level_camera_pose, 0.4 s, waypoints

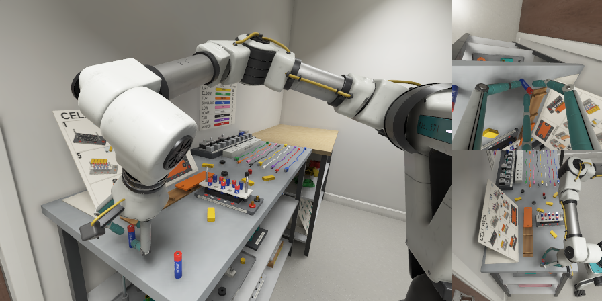R -182 285 359, -36 82 45, -50 -58 65, 29, tips 0 -21 200, 18 11 200, -18 11 200. Base. Camera 325, 1 27 96, 100 -5 0
R455571340464582545450442565029t500500500i500500500m500500500 B500500500

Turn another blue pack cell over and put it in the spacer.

R455571340465582545450443565016t500507499i496498499m506497499 B500501500
